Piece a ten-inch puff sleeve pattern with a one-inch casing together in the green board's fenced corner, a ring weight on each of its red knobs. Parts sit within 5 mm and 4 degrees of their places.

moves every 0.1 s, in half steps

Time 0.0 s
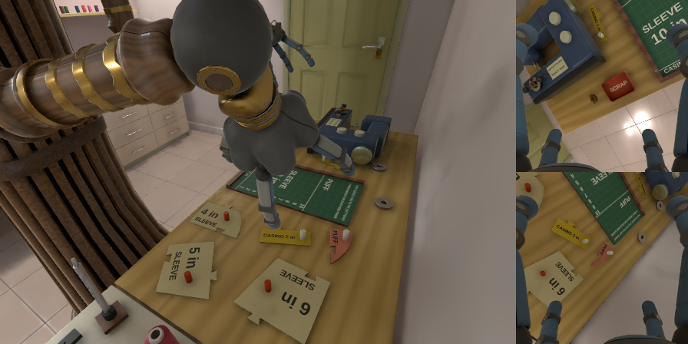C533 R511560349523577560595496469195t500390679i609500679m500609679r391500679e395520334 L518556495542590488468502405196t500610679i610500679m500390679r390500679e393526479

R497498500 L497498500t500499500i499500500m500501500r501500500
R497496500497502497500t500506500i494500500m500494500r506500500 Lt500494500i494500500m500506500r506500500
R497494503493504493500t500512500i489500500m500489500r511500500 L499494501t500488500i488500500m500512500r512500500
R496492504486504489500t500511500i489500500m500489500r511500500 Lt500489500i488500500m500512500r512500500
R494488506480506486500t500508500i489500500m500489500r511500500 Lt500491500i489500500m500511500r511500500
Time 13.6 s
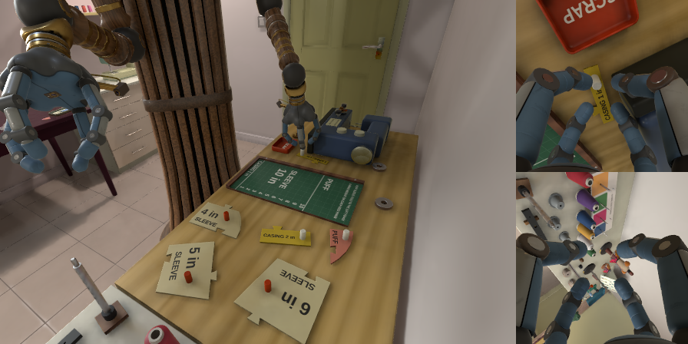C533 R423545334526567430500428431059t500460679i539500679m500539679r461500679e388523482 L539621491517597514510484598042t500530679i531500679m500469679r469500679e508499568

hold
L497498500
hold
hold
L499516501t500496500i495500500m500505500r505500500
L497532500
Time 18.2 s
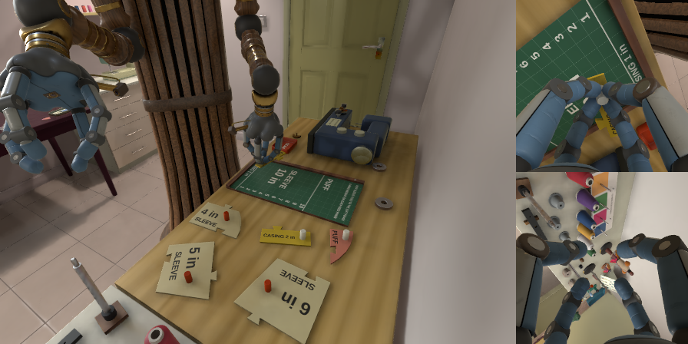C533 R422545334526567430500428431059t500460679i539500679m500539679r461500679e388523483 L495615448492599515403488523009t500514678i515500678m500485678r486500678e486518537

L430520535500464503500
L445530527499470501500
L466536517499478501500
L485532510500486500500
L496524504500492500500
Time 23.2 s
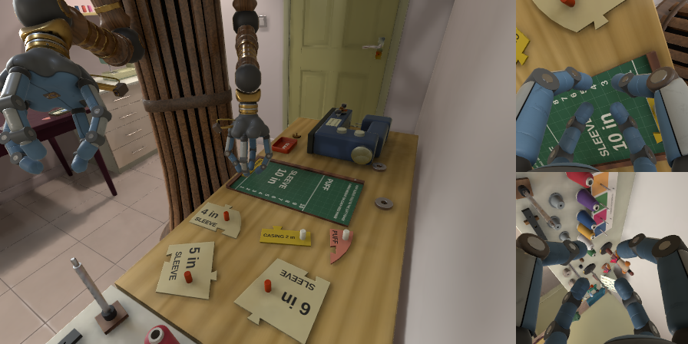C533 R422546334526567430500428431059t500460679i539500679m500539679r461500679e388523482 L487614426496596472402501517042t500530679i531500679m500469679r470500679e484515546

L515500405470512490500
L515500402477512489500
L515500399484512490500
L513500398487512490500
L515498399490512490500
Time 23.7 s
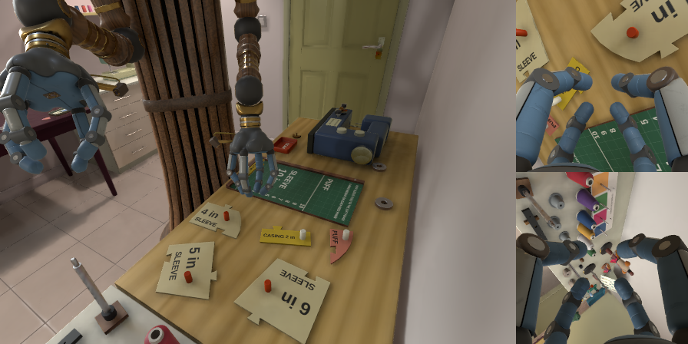C533 R422546333526567430500428431059t500460679i539500679m500539679r461500679e388523482 L492614398501590457405514528042t500531679i531500679m500469679r470500679e486521530

L516498401493512490500
L513498401496512490500
L513498401499512490500
L515498399501512490500
L515500399504510490500
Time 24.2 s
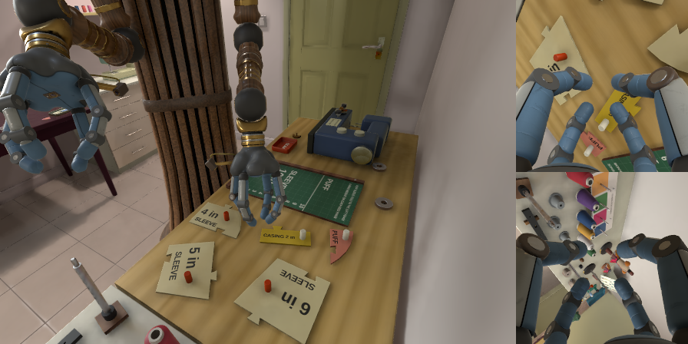C533 R422545334526567430500428431059t500460679i539500679m500539679r461500679e388523483 L496615369504589455411523538042t500531679i531500679m500469679r470500679e488526504

L515502399504510490500
L516506401504512490500
L516510404501512490500
L512514416497510492500
L509518433496508493500
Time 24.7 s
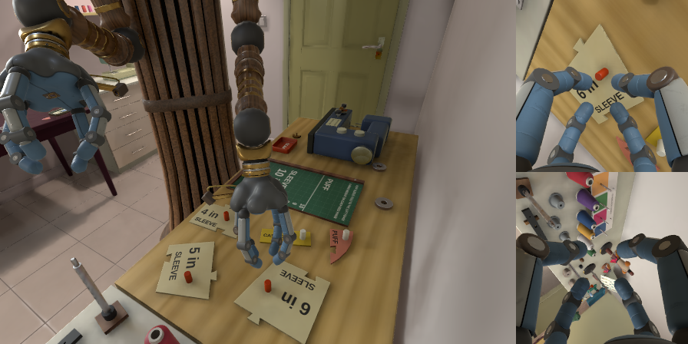C533 R422546333526567430500428431059t500460679i539500679m500539679r461500679e388523483 L501618342507589456417530548042t500531679i531500679m500469679r470500679e489523474

L508520455497506494500
L504518473496504496500
L501510490
hold
hold
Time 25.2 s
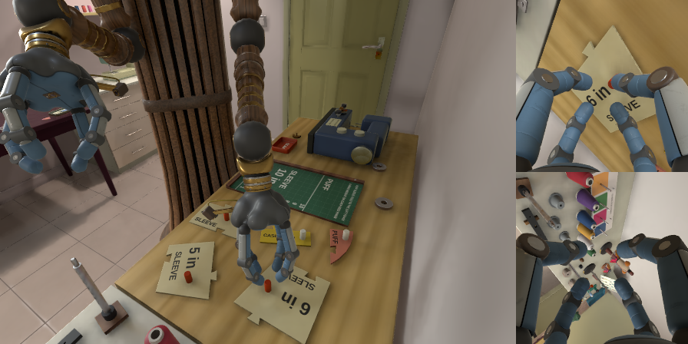C533 R422545334526567430500428431059t500460679i539500679m500539679r461500679e388523483 L502622336508588454419533549042t500531679i531500679m500469679r470500679e490521466

hold
hold
hold
L497516500500502500500t500495500i495500500m500505500r505500500
L497534500
L497538500t500495500i495500500m500506500r505500500
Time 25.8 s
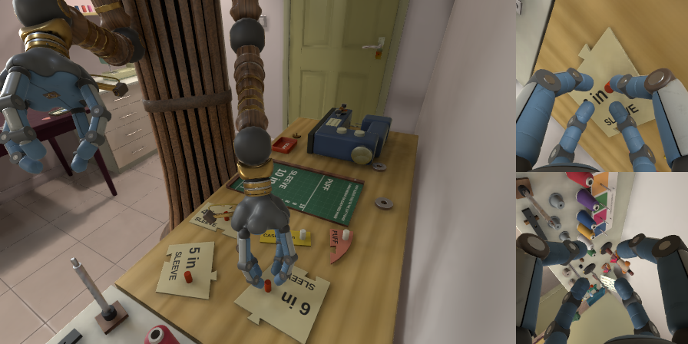C533 R422545334526567430500428431059t500460679i539500679m500539679r461500679e388523483 L501626336508588454420533550035t500527679i528500679m500472679r473500679e490521464

L497532500t500495500i495500500m500506500r505500500
L499524504t500495500i495500500m500506500r505500500
L500514503t500495500i495500500m500506500r505500500
Lt500495500i494500500m500506500r506500500
Lt500495500i494500500m500506499r506500500
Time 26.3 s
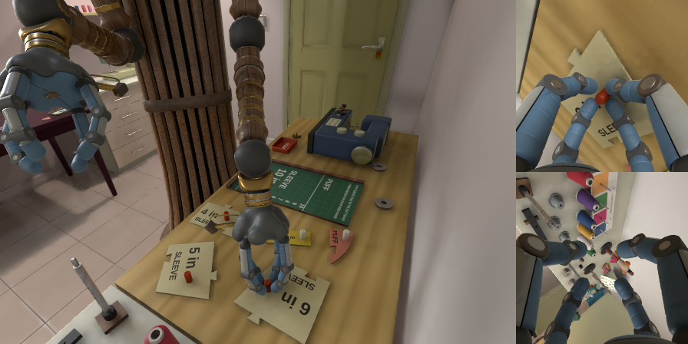C533 R422546334526567430500428431059t500460679i539500679m500539679r461500679e388523483 L501632336508588454420533550019t500519679i521500679m500481680r480500679e490519460

Lt500495500i494500500m500506499r506500500
Lt500500499i494500500r502501500
Lt500499499i498500499m500502499r503501499
Lt500490495i486500492m500515492r515501492
Lt500481489i475500482m500526483r527500482
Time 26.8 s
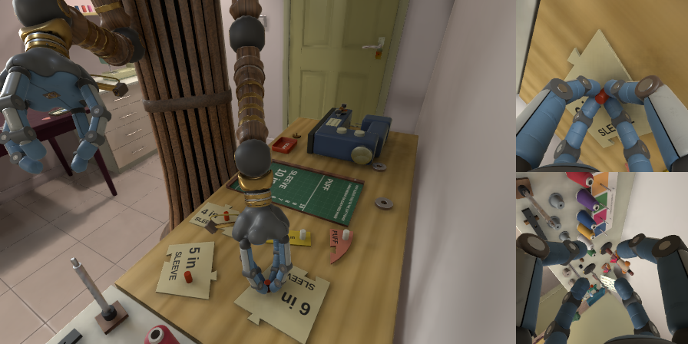C533 R422546334526567430500428431059t500460679i539500679m500539679r461500679e388523483 L501632336508588454420533550014t500517679i516500679m500484679r483500680e490519460

Lt500475484i466500475m500534475r535500474
L499498501t500479487i470500479m499531478r531500478
Lt500484491i477500485m499524485r524501485
L499496501
L500488503
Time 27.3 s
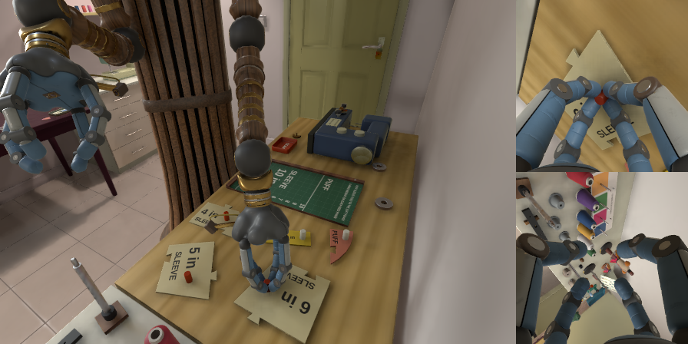C533 R422545334526567430500428431059t500460679i539500679m500539679r461500679e388523483 L501632336508589454420533550011t500516678i515500679m500485679r484499679e490519460

L500476503
L500458508500492500500
L499444516500480500500
L499442538501472501500t500483489i476500484m500525483r527501482
L499444561504468501500t500480488i473500482m500528481r530501480
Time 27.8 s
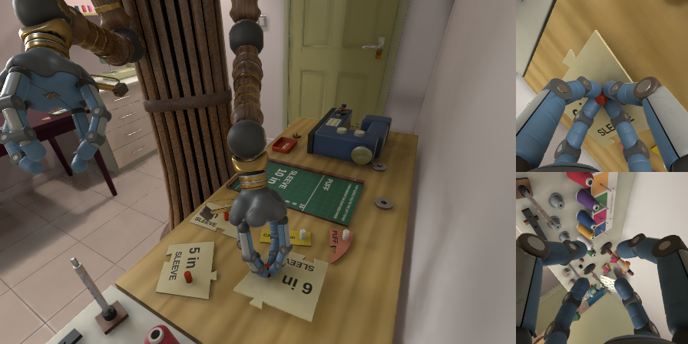C533 R422546333526567430500428431059t500460679i539500679m500539679r461500679e388523483 L501620340513589456414532539011t500516678i515500678m500485678r484500679e489522470

L501462579504464501500t500478486i470500479m500531478r533501477
L501480588506462503500i469500478m500532477r534501476
L504494590506464503500t500477486
L504498590506464503500
L501502591506464503500
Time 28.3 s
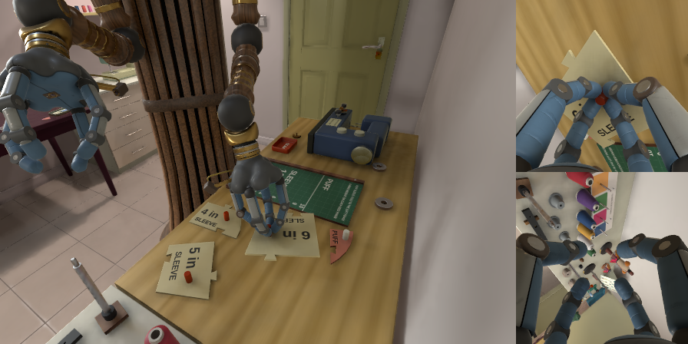C533 R422545334526567430500428431059t500460679i539500679m500539679r461500679e388523483 L502614364523591467404528509010t500515678i514500678m500485678r484499679e488525489

L501500591506464503500
L504500593504464501500
L504500593504462501500
L502502592501462501500
L502502592500464500500
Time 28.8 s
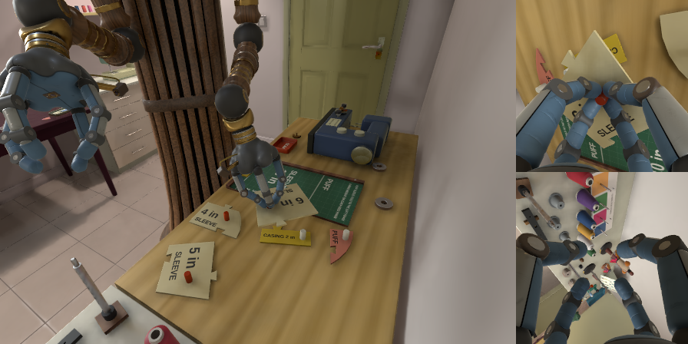C533 R422545334526567430500428431059t500460679i539500679m500539679r461500679e388523483 L503615390530593479406525476010t500515678i514500678m500485678r484499679e488525506

L502502592501464499500
L502500592503464500500e506492551
L504500593503464500500
L505500592501464499500
L504502590500462500500
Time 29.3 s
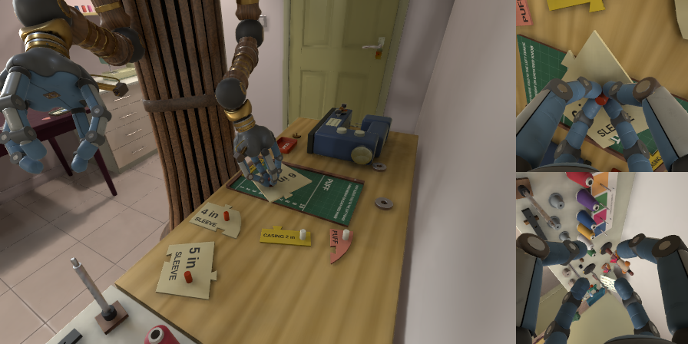C533 R422546334526567430500428431059t500460679i539500679m500539679r461500679e388523483 L504615416536593491420525445010t500515678i514500678m500485678r484499679e488523523

L502504592500464500500
L502510589501464499500
L504520585501464499500
L502532564503470500500
L502540541503476500500
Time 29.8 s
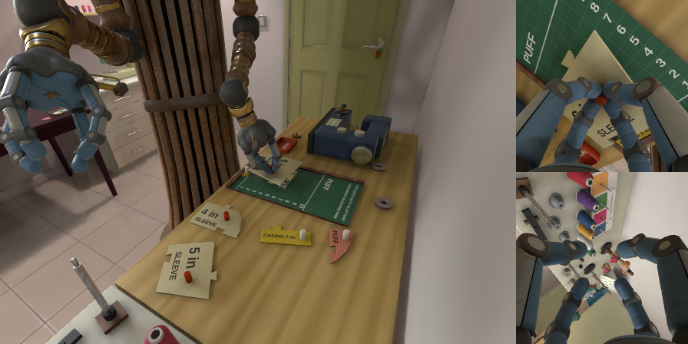C533 R422545334526567430500428431059t500460679i539500679m500539679r461500679e388523483 L505620439536593504443525422010t500515678i514500678m500485678r484499679e485519535

L502536518500484500500t499477485r534501475
L500526506500492500500
hold
L499500501
hold
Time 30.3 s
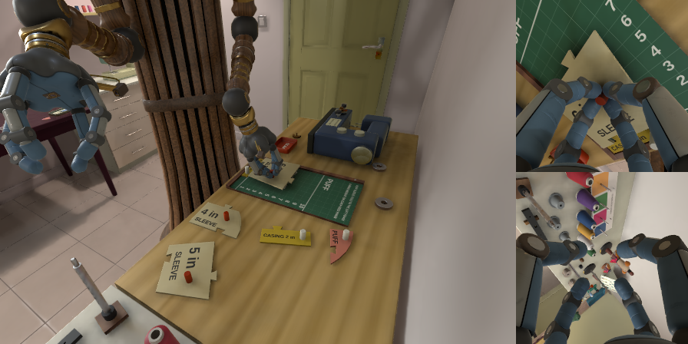C533 R422546333526567430500428431059t500460679i539500679m500539679r461500679e388523483 L506626442536593507450525417010t500515678i514500678m500485678r484499679e483520533

hold
L494502503501502501500
L492506506501504504500
L493508507501504504500
L496508507e510500501
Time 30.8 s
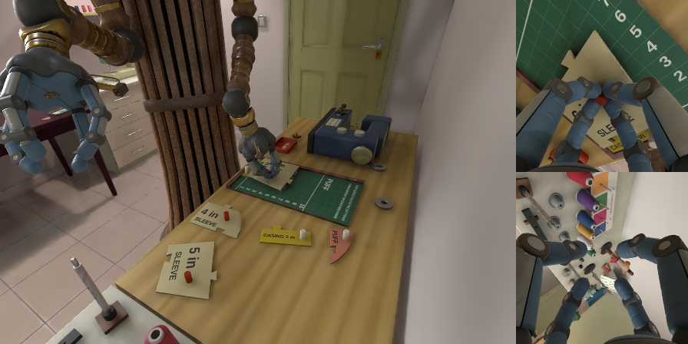C533 R422546333526567430500428431059t500460679i539500679m500539679r461500679e388523483 L504627443534594507447525419010t500515678i514500678m500485678r484499679e484520533

L500506506499502499500e509500503
L503504506
L500502506
L499502504
L499504504
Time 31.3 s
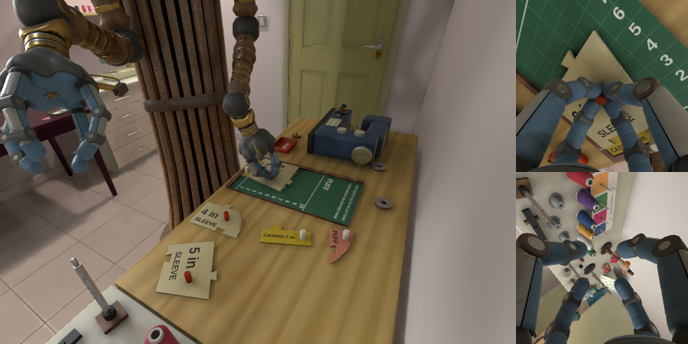C533 R422546334526567430500428431059t500460679i539500679m500539679r461500679e388523483 L504629443534594506447525419010t500515678i514500678m500486678r484500679e485520534

L499504504
L499504504
L499504504t499477485i470500479m501531478r535501475
L499502504500498500500
L496502504
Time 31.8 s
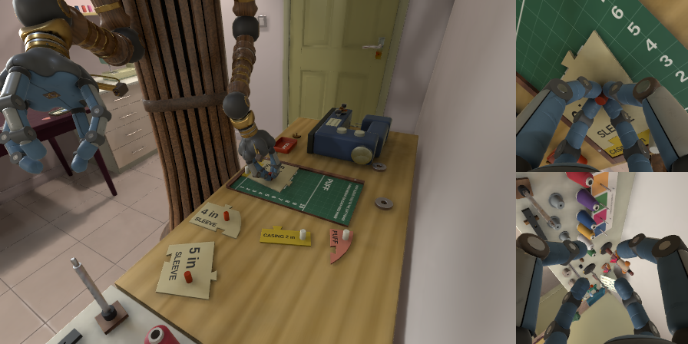C533 R422545334526567430500428431059t500460679i539500679m500539679r461500679e388523483 L504630443534594506447525419010t500515678i515500678m500486678r485499679e485520533

hold
L497500503501500501500
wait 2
Lt500488493i484500491m500517490r518501489
Lt500501500i499500500m500501500r501500500
Li501500500m500499500r499500500
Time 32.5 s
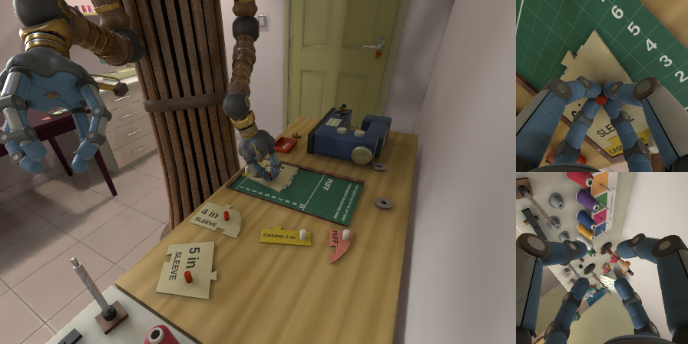C533 R422546334526567430500428431059t500460679i539500679m500539679r461500679e388523483 L504630443534594507447525419012t500516679i515500679m500485679r484499679e484520533

L499502504t500501500i501500500m500499500r499500500
Lt500501499i501500499m500499499r498500499
Lt500502499i501500499m500498499r497500499
Lt500505500i504500499m500495500r495500500
Lt500505500i505500499
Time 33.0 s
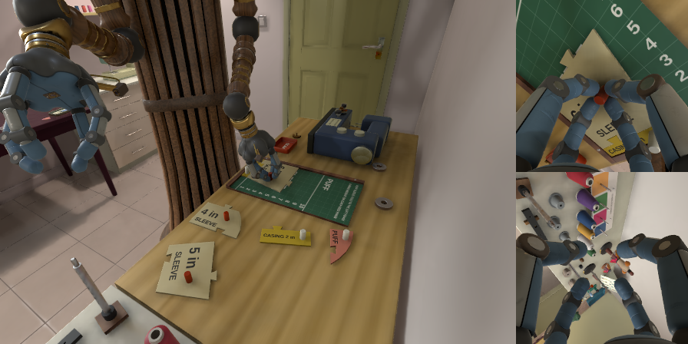C533 R422546334526567430500428431059t500460679i539500679m500539679r461500679e388523482 L504630444534594507447525419019t500520678i519500678m501481678r481499678e484520533

Lt500503501i504500500
Li502500501r499501500
Lt500501501i500500501
hold
hold
L500490500t500508501i505500500m499494500r494500500
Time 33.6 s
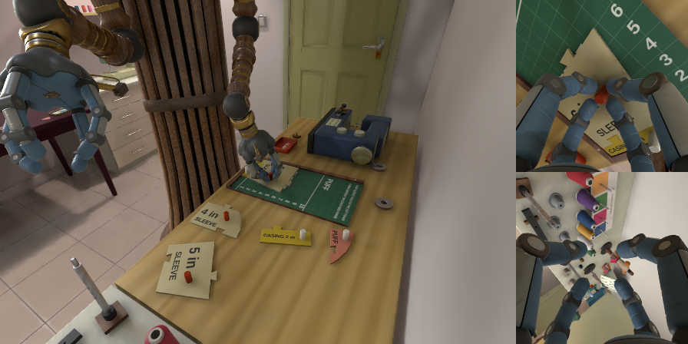C533 R422546334526567430500428431059t500460679i539500679m500539679r461500679e388523482 L504630444534594507447525419025t500522679i522500679m501478679r478500679e484520533

L500476500499500499500t500513500i508500500m499491500r491500500
L500458503497504500500t500508500
L497444500494508503500t500502499
L490442490487516504500t500498500i502500500m500498500
L480448478477520506500
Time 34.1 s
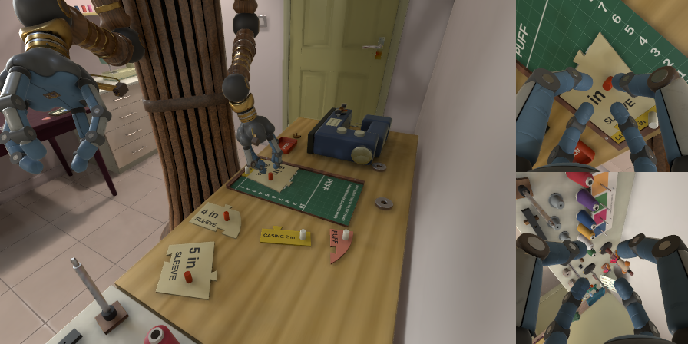C533 R422545334526567430500428431059t500460679i539500679m500539679r461500679e388523483 L503617441532595496440517422042t500531679i530500679m500469679r469500679e484517541

L471468466472522509500e519480541
L467488459472522509500e521486530
L461498451472522509500e519492515
L456500440475524509500e518500501
L449500430485526507500e518514470
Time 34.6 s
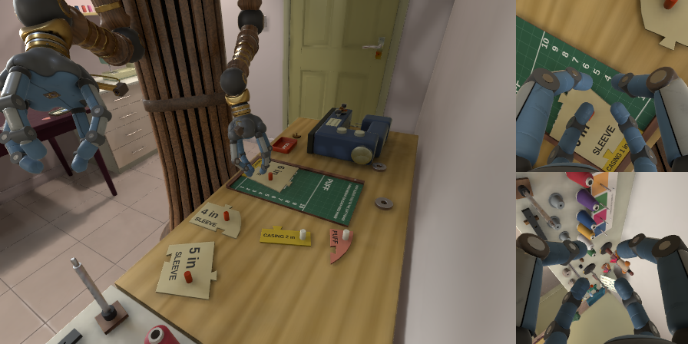C533 R422545334526567430500428431059t500460679i539500679m500539679r461500679e388523482 L492614426520593468423495436042t500530679i530500679m500469679r469500679e489514547

L444500420496528504500
L441502417508526500500
L443506421518522496500
L448508427525518491500
L454510435530514490500
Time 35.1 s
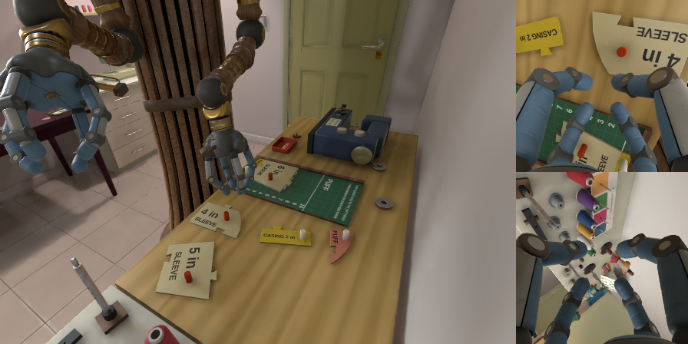C533 R422546333526567430500428431059t500460679i539500679m500539679r461500679e388523482 L477616405517596478412506454042t500530679i530500679m500469679r469500679e489523522

L460514444527512490500
L466518452521514493500
L474520466514512497500
L483520478506508500500
L493512490
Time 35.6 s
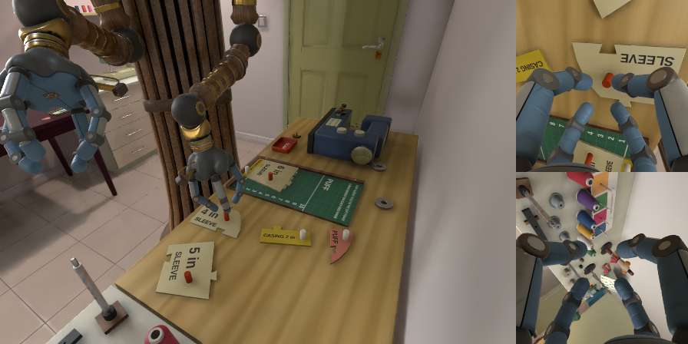C533 R422546333526567430500428431059t500460679i539500679m500539679r461500679e388523483 L470622394521597491408516464042t500530679i531500679m500469679r469500679e486526497

L497502500
hold
hold
L500516500500502500500t500497500i497500500m500502500r503500500
L501534499t500495500i495500500m500505500r505500500
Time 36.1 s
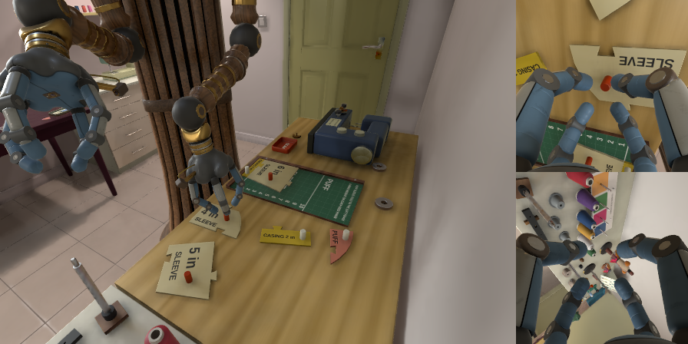C533 R422545334526567430500428431059t500460679i539500679m500539679r461500679e388523483 L470625394521597491408516465039t500529679i529500679m500470679r470500679e486526496

L501538501t500495500r505500500
L501534501t500495500i495500500m500505500r505500500
L500526503t500495500i495500500m500505500r505500500
L500514503t500495500i495500500m500505500r505500500
L499504501t500495500i495500500m500505500r505500500
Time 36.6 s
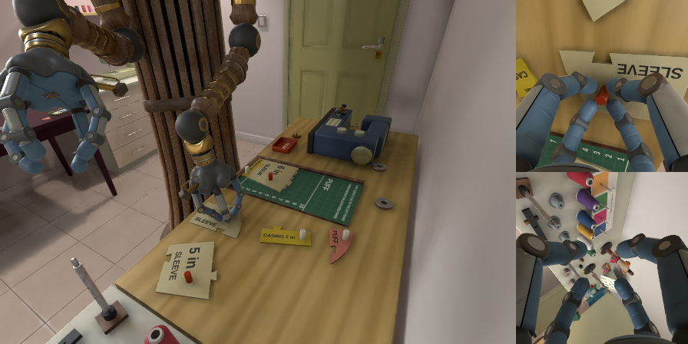C533 R422546334526567430500428431059t500460679i539500679m500539679r461500679e388523483 L470632394521597490408516465024t500521679i522500679m500477679r478500679e486526493

Lt500495500i495500500m500505500r506500500
Lt500495500i494500500m500505500r506500500
Lt500495500i494500500m500505500r506500500
Lt500495500i494500500m500506500r506500500
Lt500498499i497500499m500502499r503500499
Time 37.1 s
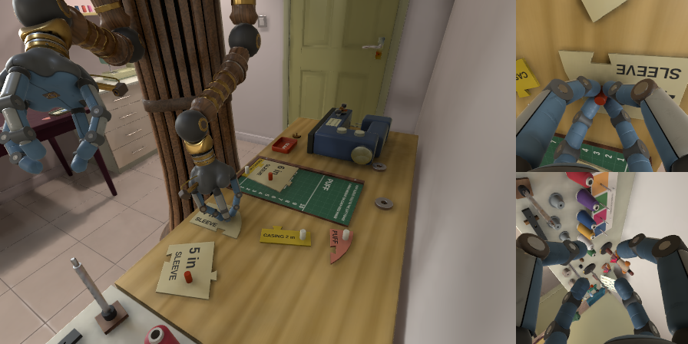C533 R422546334526567430500428431059t500460679i539500679m500539679r461500679e388523483 L470632394521597490408516465013t500515680i516500680m500482680r484500681e486526493

Lt500490494i485500491m500515491r515500491
Lt500482488i473500481m500527482r527500481
Lt500477484i466500474m500534475r534500474
Li467500475m500533476
Li468500476r533500476
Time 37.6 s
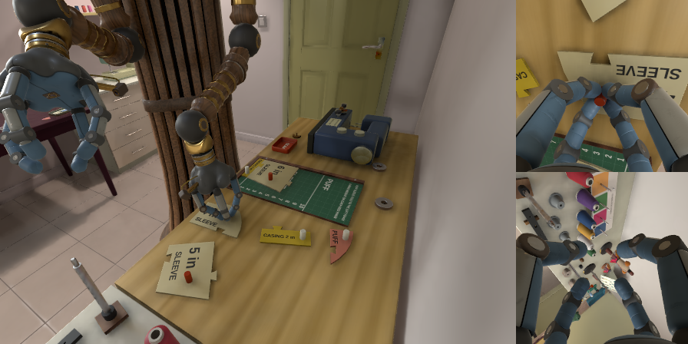C533 R422546333526567430500428431059t500460679i539500679m500539679r461500679e388523483 L470632394520597490408516465009t500513678i514500678m500484678r486500679e486526493

L500488503
L500474503500502500500
L503464503500510500500
L509456508500518500500
L520452514501526501500
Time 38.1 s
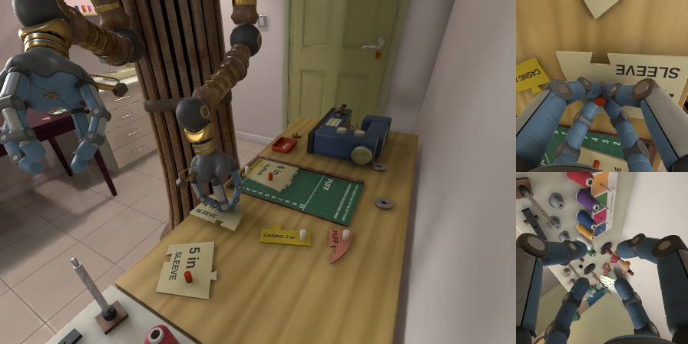C533 R422546333526567430500428431059t500460679i539500679m500539679r461500679e388523483 L471623395519598488404515475009t500513678i514500678m500484678r486500679e486526498

L531450520501534501500
L544458527501536501500
L553472532501536501500
L555484535503536503500
L558490535504536501500
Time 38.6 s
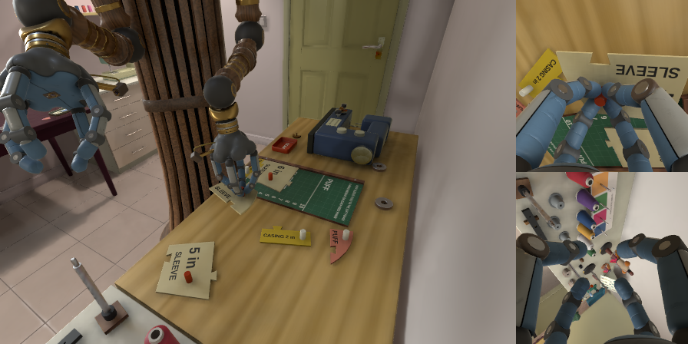C533 R422545334526567430500428431059t500460679i539500679m500539679r461500679e388523483 L484615403512598485401513510009t500513678i514500678m500484678r486500679e489525513

L558496535503536500500e519492541
L558500535500536500500
L558498535500536500500
L558498538503536500500
L557500536501536499500
